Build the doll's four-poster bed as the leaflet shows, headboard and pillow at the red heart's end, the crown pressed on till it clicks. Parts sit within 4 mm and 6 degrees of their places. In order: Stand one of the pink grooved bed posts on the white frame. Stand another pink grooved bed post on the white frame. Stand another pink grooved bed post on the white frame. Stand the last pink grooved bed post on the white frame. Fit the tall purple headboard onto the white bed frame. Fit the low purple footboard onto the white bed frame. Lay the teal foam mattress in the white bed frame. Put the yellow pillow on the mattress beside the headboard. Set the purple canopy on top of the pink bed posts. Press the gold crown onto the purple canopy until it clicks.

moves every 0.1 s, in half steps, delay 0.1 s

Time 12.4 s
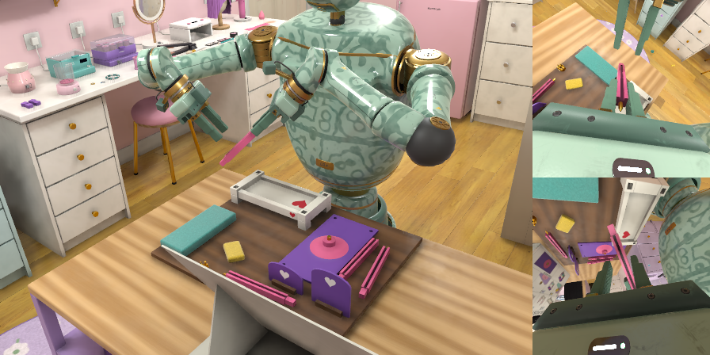C529 R466620523561579492526490596033e415605594 L486616519430571510514499599016e567601464

R447500507521528520500 L485502506504496495500
R446500510519528521500 L464504515507490488500
R446502510517528522500 L445506523512484482500
R445502508516528520500 L434508528515478475500e436466524
R445500508515528522500 L431508530516476474500
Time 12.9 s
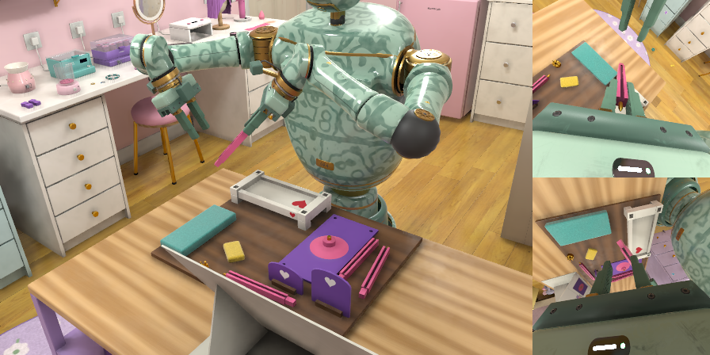C529 R453619525542590494552481583033e413596596 L480617522435576510507493600016e558597466

R448498509515528522500 L431506530515474475500
R448498509513530523500 L431506530514472474500
R447500507511530524500 L432506531512472475500
R445500508510530522500 L439506534510472476500
R445498508508532523500 L461506543510472476500
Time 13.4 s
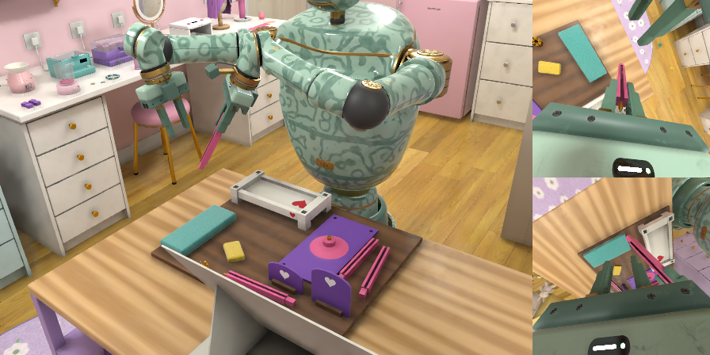C529 R439618527522598497576485564033e413589598 L463618530453588507480482596016e536586479

R448498509507530522500 L487506552510472476500
R456498506506526520500 L515510558508470476500
R463500506504522517500 L534516557505470475500
R473502503502514511500 L550524548505470475500
R484502501502508506500 L558530543505470475500
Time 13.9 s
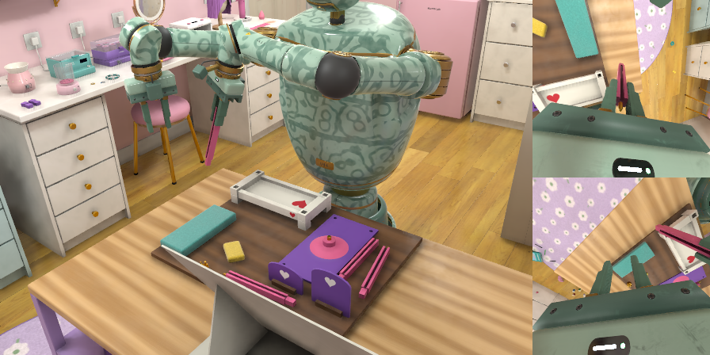C529 R427617529503600500591497541033e413584600 L462620543472596504451483585016e525575493

R492502498 L562532538503470476500e512470499
Re502496489 L562532535502470474500e511474505
L557530534502472477500
L547526531499476481500
L533518521500484486500
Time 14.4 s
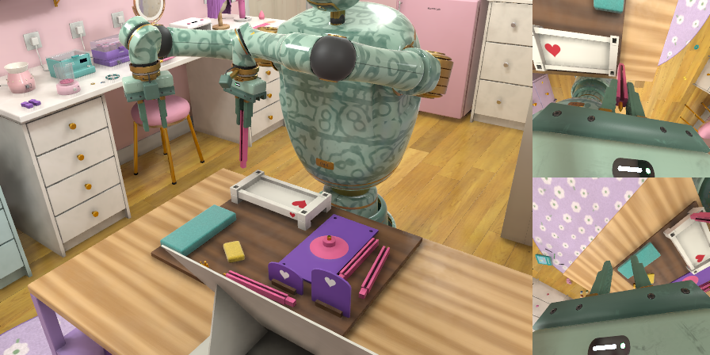C529 R426617530500600500593500538033e414583600 L479628554492600501427494568016e524569498

L521512513500490490500
L506508506
hold
hold
hold
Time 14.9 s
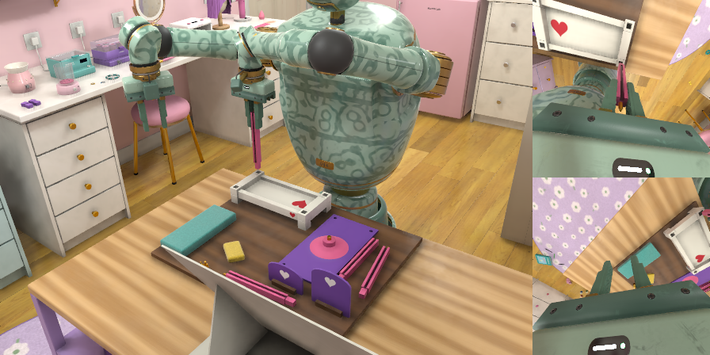C529 R426617530500600500592500538033e414583600 L485630557500600501421499561016e523567500

hold
L496504501499500498500
L494508502
L493512500499498498500
L493514500499498498500
L494514502
L494514502
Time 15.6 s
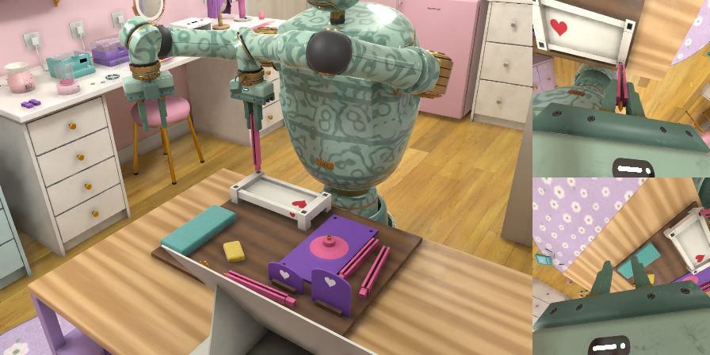C529 R426617530500600500592500538033e414583600 L484632557501600500420501560016e523567501

L496514501
L497514499
L494520499
L494502499
R494504499
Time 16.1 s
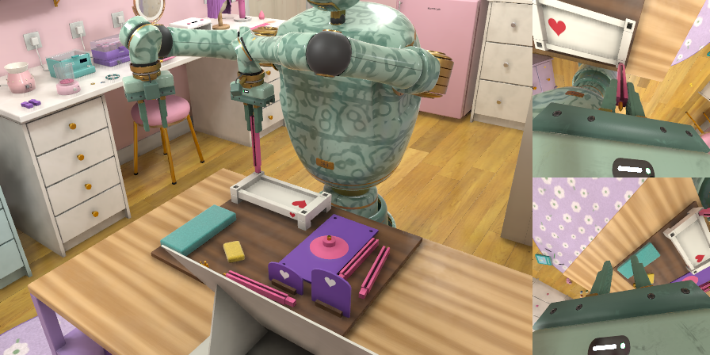C529 R426617530500600500592500538033e414583600 L484633557500600500420501560016e522568501

hold
hold
hold
hold
L494504502
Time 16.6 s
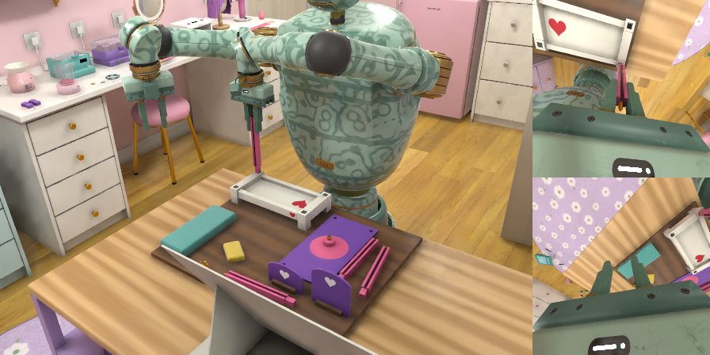C529 R426617530500600500592500538033e414583600 L484633557501600500420501560016e522568501

L494506502
L496508501
L494508499
L493508500
hold
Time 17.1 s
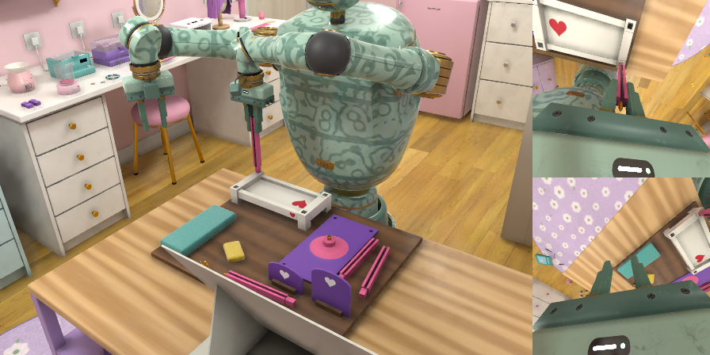C529 R426617530500600500592500538033e414583600 L484633557501600499420502561016e522568501

hold
L496508501
hold
hold
L493508497
hold
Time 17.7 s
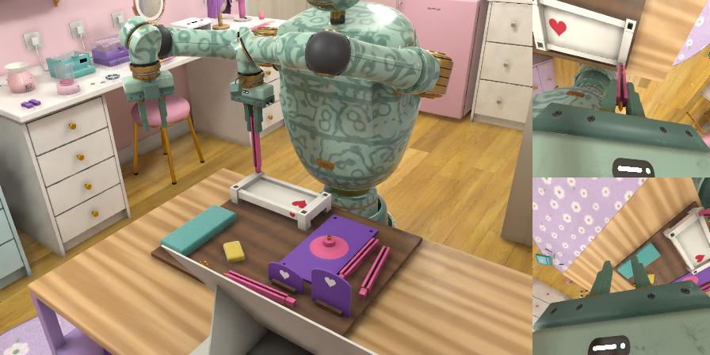C529 R426617530500600500592500538033e414583600 L484633557501600499420501560016e522568501

L491508501
L492504503
L495504503500500500500
L497508499
L497510499499500498500
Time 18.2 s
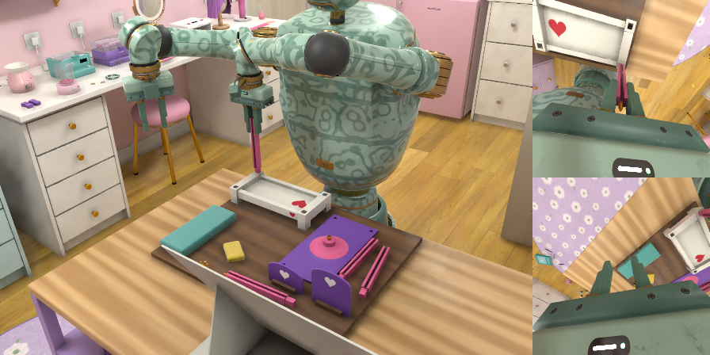C529 R426617530500600500592500538033e414583600 L484634557501600499420502560016e522568501

L497510499
L497510499
L497510499
L494510499
L496510501500500500500
